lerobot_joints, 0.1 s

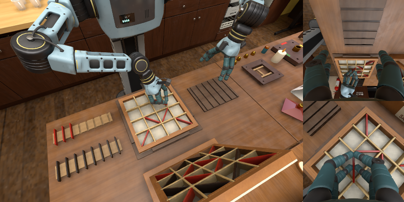R joints 90 36 -110 118 -120 52 -41, 446 -19 69, 33 33 -89, 70 -71 0, 0, tips 19 -7 131, 19 7 130, -19 9 131, -19 -9 131. L joints 105 67 -105 109 -72 76 39, 448 232 172, 0 -30 -95, 100 0 0, 112, tips 19 66 131, 19 -66 131, -19 -66 131, -19 66 131. Torso joints 680. Base. Camera 767 -214 622, -51 22 -83, 42 91 -1
{"right_j1.pos": 90.3, "right_j2.pos": 35.8, "right_j3.pos": -109.6, "right_j4.pos": 117.5, "right_j5.pos": -120.5, "right_j6.pos": 52.4, "right_j7.pos": -41.5, "right_grip.pos": 0, "right_thumb_x.pos": 18.6, "right_thumb_y.pos": -6.6, "right_thumb_z.pos": 130.6, "right_index_x.pos": 18.6, "right_index_y.pos": 6.8, "right_index_z.pos": 130.2, "right_middle_x.pos": -18.6, "right_middle_y.pos": 9.4, "right_middle_z.pos": 130.9, "right_ring_x.pos": -18.6, "right_ring_y.pos": -9.1, "right_ring_z.pos": 131.1, "left_j1.pos": 105.1, "left_j2.pos": 67.0, "left_j3.pos": -104.8, "left_j4.pos": 109.5, "left_j5.pos": -71.5, "left_j6.pos": 75.8, "left_j7.pos": 39.4, "left_grip.pos": 100, "left_thumb_x.pos": 18.7, "left_thumb_y.pos": 66.1, "left_thumb_z.pos": 131.1, "left_index_x.pos": 18.6, "left_index_y.pos": -66.1, "left_index_z.pos": 130.9, "left_middle_x.pos": -18.6, "left_middle_y.pos": -66.2, "left_middle_z.pos": 131.0, "left_ring_x.pos": -18.6, "left_ring_y.pos": 66.3, "left_ring_z.pos": 131.0, "t1.pos": 679.7, "forward.pos": 0.0, "left.pos": 0.0, "turn_left.pos": 0.0}

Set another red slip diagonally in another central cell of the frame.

{"right_j1.pos": 90.0, "right_j2.pos": 35.6, "right_j3.pos": -109.8, "right_j4.pos": 117.4, "right_j5.pos": -120.9, "right_j6.pos": 52.2, "right_j7.pos": -41.3, "right_grip.pos": 0, "right_thumb_x.pos": 18.6, "right_thumb_y.pos": -5.2, "right_thumb_z.pos": 129.2, "right_index_x.pos": 18.6, "right_index_y.pos": 4.4, "right_index_z.pos": 128.9, "right_middle_x.pos": -18.6, "right_middle_y.pos": 4.4, "right_middle_z.pos": 128.8, "right_ring_x.pos": -18.6, "right_ring_y.pos": -4.1, "right_ring_z.pos": 129.0, "left_j1.pos": 105.1, "left_j2.pos": 67.0, "left_j3.pos": -104.8, "left_j4.pos": 109.5, "left_j5.pos": -71.5, "left_j6.pos": 75.9, "left_j7.pos": 39.4, "left_grip.pos": 100, "left_thumb_x.pos": 18.7, "left_thumb_y.pos": 66.0, "left_thumb_z.pos": 131.2, "left_index_x.pos": 18.6, "left_index_y.pos": -66.0, "left_index_z.pos": 130.9, "left_middle_x.pos": -18.6, "left_middle_y.pos": -66.1, "left_middle_z.pos": 130.8, "left_ring_x.pos": -18.6, "left_ring_y.pos": 65.9, "left_ring_z.pos": 130.8, "t1.pos": 679.7, "forward.pos": 0.0, "left.pos": 0.0, "turn_left.pos": 0.0}
